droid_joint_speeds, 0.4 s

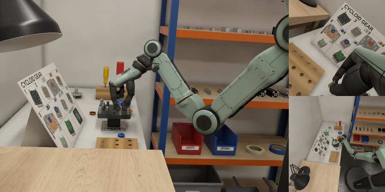R joints -40 30 108 26 -108 -29, 453 438 138, 0 0 -100, 11 99 0, 0, tips 19 42 148, 22 68 150, 8 54 76, -14 51 67. Torso joints 538. Base. Camera -629 715 487, 91 -31 -26, -31 -95 7

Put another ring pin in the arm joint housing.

[0.30, 0.25, -0.46, 0.18, 0.06, -0.37, 1.00, 0.000, 0.000, 0.000, 0.000, 0.000, 0.000, 0.000, 0.000, 0.000, 0.000, 0.000, 0.000, 0.000, 0.000, 0.000, 0.000]
